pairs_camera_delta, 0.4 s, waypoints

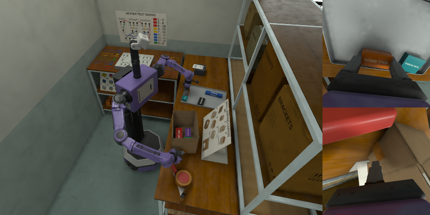R 152 329 1338, 58 -1 82, -55 -75 38, 0. L 265 -162 1894, 1 69 72, -33 68 -65, 74. Base. Camera 1276, -1 -69 -72

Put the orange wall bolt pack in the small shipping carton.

R: position x=+0 y=+0 z=+0 | L: position x=-2 y=-29 z=-33 grip=-6
